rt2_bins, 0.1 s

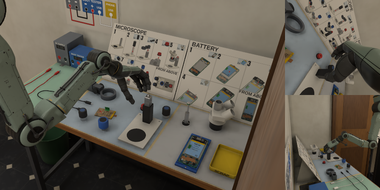R 590 -66 129, 13 -44 -89, 98 21 3, 72, tips 19 11 148, 28 102 150, 5 103 150, -16 102 146. Base. Camera -184 -715 863, 63 50 -59, 63 -77 1

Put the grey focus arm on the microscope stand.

0 128 147 126 143 131 126 85 128 128 128 128 128 128 128 128 128 128 128 128 128 128 128
